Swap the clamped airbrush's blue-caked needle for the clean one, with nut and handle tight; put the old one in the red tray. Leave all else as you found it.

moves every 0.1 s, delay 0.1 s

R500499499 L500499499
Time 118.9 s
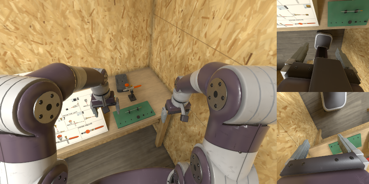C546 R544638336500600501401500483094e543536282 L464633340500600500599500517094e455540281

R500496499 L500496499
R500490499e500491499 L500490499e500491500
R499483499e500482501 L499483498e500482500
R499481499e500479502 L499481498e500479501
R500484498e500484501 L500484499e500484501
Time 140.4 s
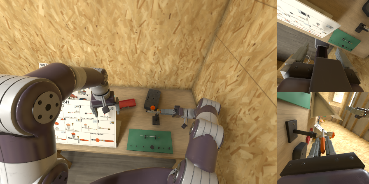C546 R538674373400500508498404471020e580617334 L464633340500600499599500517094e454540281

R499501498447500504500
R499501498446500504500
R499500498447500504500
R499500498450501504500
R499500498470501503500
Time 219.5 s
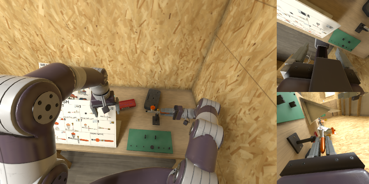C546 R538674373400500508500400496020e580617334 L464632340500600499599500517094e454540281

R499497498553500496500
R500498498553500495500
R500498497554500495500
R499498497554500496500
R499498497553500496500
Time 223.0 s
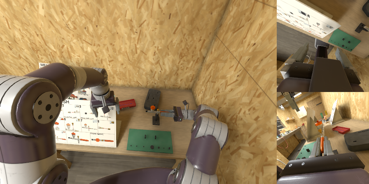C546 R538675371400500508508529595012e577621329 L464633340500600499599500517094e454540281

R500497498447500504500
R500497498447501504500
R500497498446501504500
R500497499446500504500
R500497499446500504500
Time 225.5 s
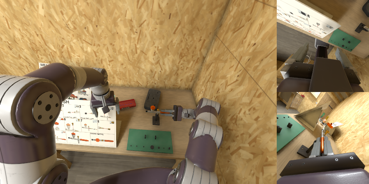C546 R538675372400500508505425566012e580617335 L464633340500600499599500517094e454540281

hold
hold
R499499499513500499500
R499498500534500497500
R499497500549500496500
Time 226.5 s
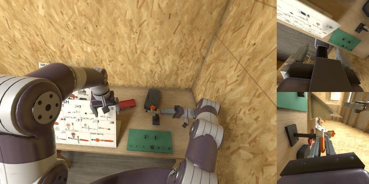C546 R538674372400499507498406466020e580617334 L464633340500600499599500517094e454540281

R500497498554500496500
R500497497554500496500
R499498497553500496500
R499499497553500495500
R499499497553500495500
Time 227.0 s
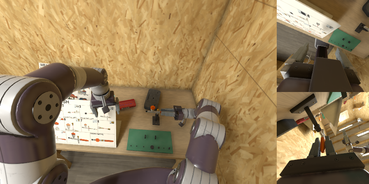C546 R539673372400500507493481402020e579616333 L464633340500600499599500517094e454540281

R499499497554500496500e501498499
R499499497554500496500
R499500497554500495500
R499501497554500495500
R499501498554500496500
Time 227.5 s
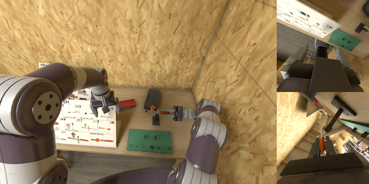C546 R538673371400501508495575434020e579616332 L464633340500600499599500517094e454540281

R499500498553500496500
R499500499553500496500
R500501499554500496500
R500501499554500496500
R499500500553500496500
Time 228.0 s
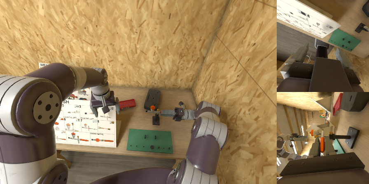C546 R539674371400500508503595531020e579618331 L464633340500600499599500517094e454540281

R499500500554500495500
R499500500553500496500
R499500501553500496500
R499500501554500496500
R500499500554500496500
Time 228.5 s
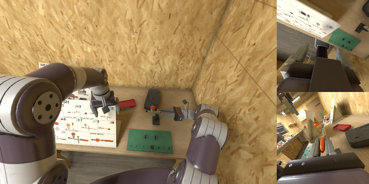C546 R539675372400500508508522597020e577621329 L464633340500600499599500517094e454540281

R500499500541500497500
R499499500519500498500
hold
hold
hold
R499498498500500500486
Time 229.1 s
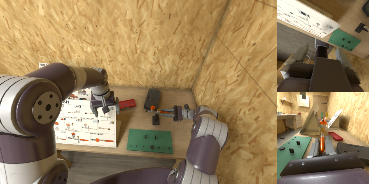C546 R539675372400500508508473596020e577623328 L464633340500600499599500517094e454540281

hold
hold
hold
R499499499488500501500
R499499498466500503500
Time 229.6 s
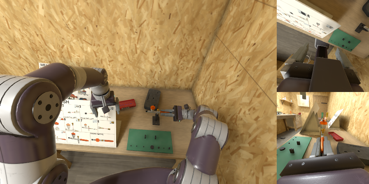C546 R539675372400500508508476597012e577623328 L464633340500600499599500517094e454540281

R499499497451501504500
R499499497447501504500
R499498497447500504500
R499498497447500504500
R499498498447501504500
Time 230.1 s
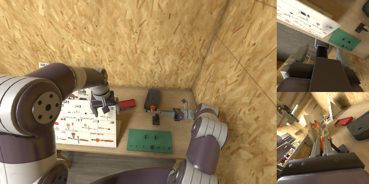C546 R538675371400500508506564576012e578620329 L464633340500600499599500517094e454540281

R499497498447501504500
R499497498447500504500
R499497499448500504500
R499497499447501504500
R500497499447501504500
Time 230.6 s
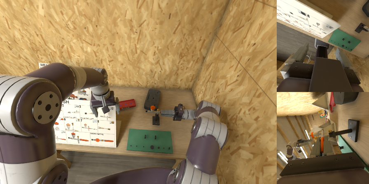C546 R538674371400500508499599486012e579617331 L464633340500600499599500517094e454540281

R500497499446500504500
R500497500446499504500
R499498501446500504500
R499499501446500504500
R499498500447500504500
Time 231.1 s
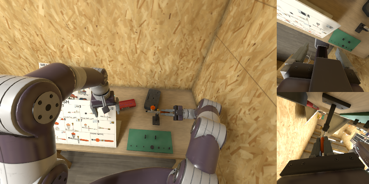C546 R538673371400500508493539408013e579616333 L464633340500600499599500517094e454540281

R499498500446500504500
R499499501446500504500
R499500500447500504500
R499500500459500503500
R499499499480500502500
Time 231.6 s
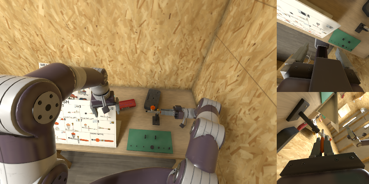C546 R539673372400500507494444418013e580616334 L464633340500600499599500517094e454540281

hold
hold
R499499499500500500518
hold
hold
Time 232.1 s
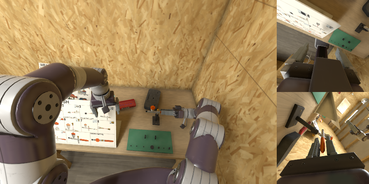C546 R538673372400500507494435424030e580616334 L464633340500600499599500517094e454540281

hold
R500497499500500499530
R502491497500500492500
R505485495499500486500
R506482494499500483500
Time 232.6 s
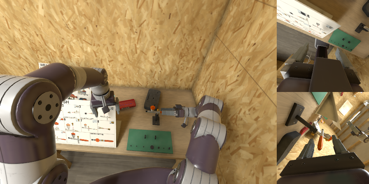C546 R539671372401508508489436424060e580612333 L464633340500600499599500517094e454540281

R507482495499499482500
R508482495499499482500
R508482495499499482500
R508482495498499482500
R509481495498499482500
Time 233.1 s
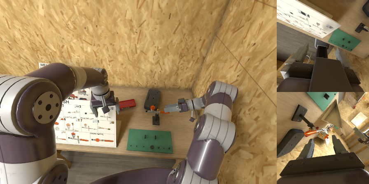C546 R544662370409540507468441426060e578586329 L464633340500600499599500517094e454540281

R508481494499499483500
R508482494499499483500
R509481495498500482500
R509482496499500483500
R505489497500499490500
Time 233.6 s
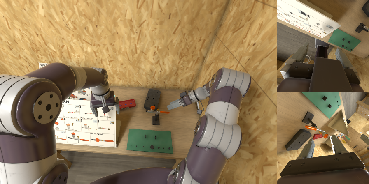C546 R549652368426567506450452428060e571566321 L464633340500600499599500517094e454540281

R501495498499499496500
hold
R499499499500500500500
R499499499
hold
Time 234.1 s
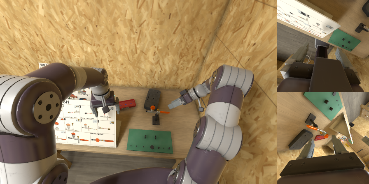C546 R550650367431572505448455428060e569562318 L464633340500600499599500517094e454540281

hold
hold
hold
hold
hold
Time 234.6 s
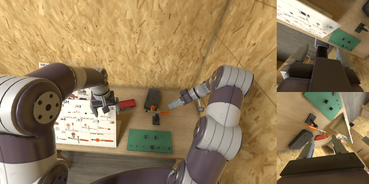C546 R550650367430572505448455427060e569562318 L464633340500600499599500517094e454540281

hold
hold
hold
hold
hold
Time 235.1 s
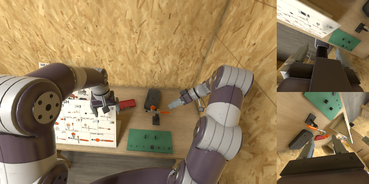C546 R550650367430572505448455427060e569562318 L464633340500600499599500517094e454540281

done
